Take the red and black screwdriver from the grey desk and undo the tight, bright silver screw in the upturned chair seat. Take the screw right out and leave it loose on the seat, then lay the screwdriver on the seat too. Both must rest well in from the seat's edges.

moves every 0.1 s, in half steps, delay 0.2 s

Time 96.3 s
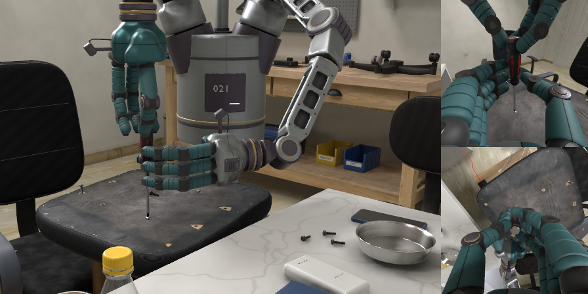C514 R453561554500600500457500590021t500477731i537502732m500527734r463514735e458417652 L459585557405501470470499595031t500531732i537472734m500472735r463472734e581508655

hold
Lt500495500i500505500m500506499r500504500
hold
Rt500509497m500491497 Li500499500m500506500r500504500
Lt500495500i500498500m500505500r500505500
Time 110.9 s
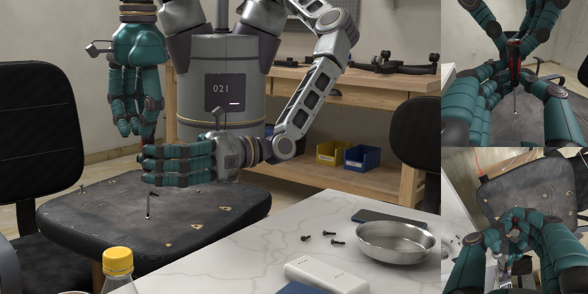C514 R453562553500600500439500580014t500480731i537503731m500522735r463521734e457419650 L459585557409500459459500591015t500522731i537474734m500479733r463486734e588510658

R500512503500488500500m500483493
hold
hold
hold
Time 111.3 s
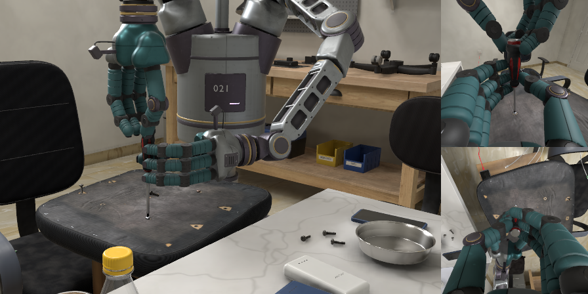C514 R453562553500600501435499576013t500481731i537499729m500522734r463521734e456420650 L459585557411500455455500589015t500522731i537474734m500479733r463486734e591511660

R501520504499488501500 L500512503501492499500
R503526503499478501500 L498514504501486499500
R503526503499474501500t500524489m500484495 L500516506501484499500
R503526503499476501500 L498516504501486499500
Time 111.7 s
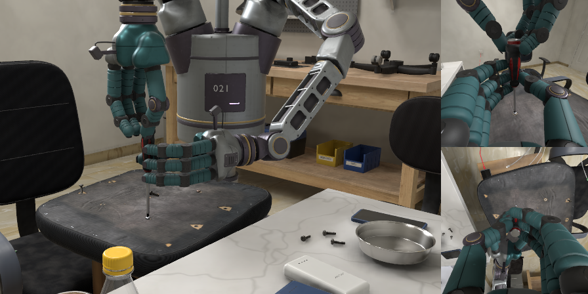C514 R454563553500600501430500571013t500481730i537499728m500523734r463521733e455421650 L459585557413500451451500587015t500522731i537474734m500479733r463486734e593513662

R500526503499482501500 Lt500475489m500512496r500513495
L500514503
hold
hold
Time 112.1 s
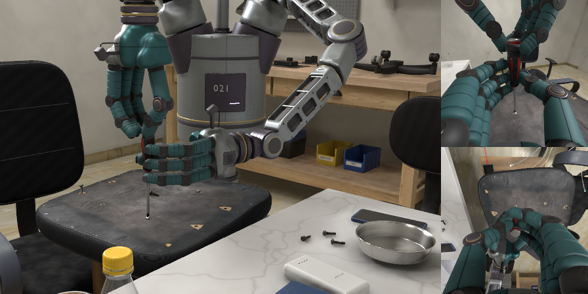C514 R454563552500600502423499564013t500482730i537499728m500523735r463521733e454422649 L459585557416500446446500584015t500522731i537474734m500479734r463485734e596517665

R500530503496486501500 L500518503501494499500
R500534503496476501500 L498522504501488499500e505536520
R501534504499470501500 L498522504501484499500
R500534503499470501500 L498522504501486499500
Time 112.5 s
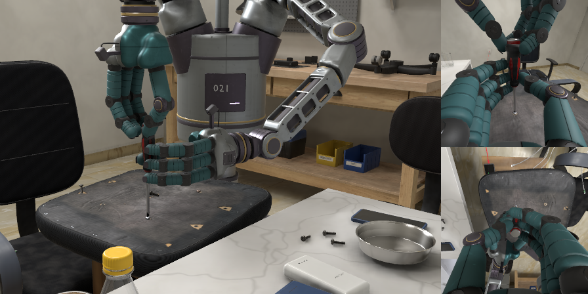C514 R454563552500600501420500560013t500482730i537499728m500523735r463521733e454422649 L459585557418500443443500582015t500522730i537473734m500479734r463485734e598520666

R500534503496478501500 L500522503501492499500
R498532504496486501500
hold
hold
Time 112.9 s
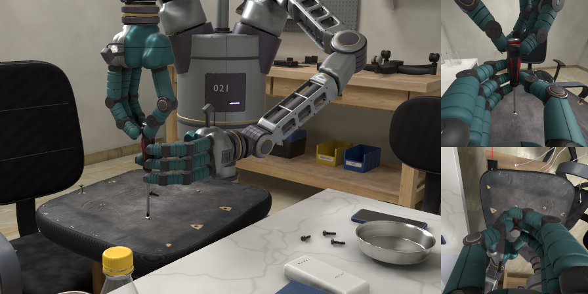C514 R455563552500600502414499552013t500482730i537499728m500523735r463521733e453423649 L459585557422500437437500578015t500522730i537473734m500479734r463485734e599526670

R500538506496480501500 L500524503500494497500e495522510
R501544504496470501500 L498526504500488497500e496536520
R501544504496466501500 L497526505501486499500e493540522
R500544503496466501500 L498526504501486499500e492534518
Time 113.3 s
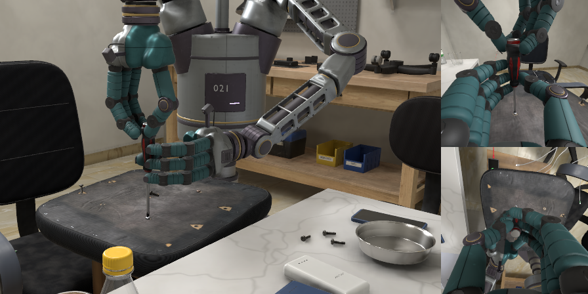C514 R455563552500600502411499546012t500483729i537499728m500523735r463521733e453423648 L459585557425499434434500575015t500522730i537473734m500479734r463486734e600529672

R498544504496474501500 L498526504e494522511
hold
L500526503503500497500
R496542504
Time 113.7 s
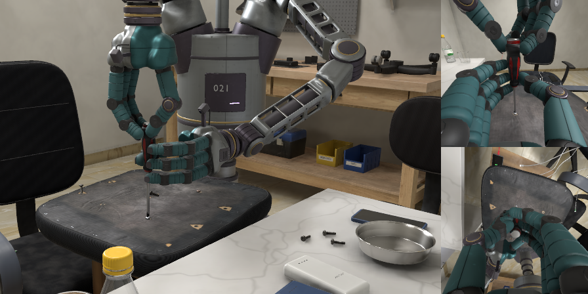C514 R456563552500600502407499538011t500483729i537499728m500523735r463521733e453424648 L459585558429499430430500571015t500522730i537473734m500479734r463485734e600533675

hold
R496544504496484501500
R497548505496476501500 L498526504500494497500e490516506
R498554504496468501500 L497528505501488499500e487522509
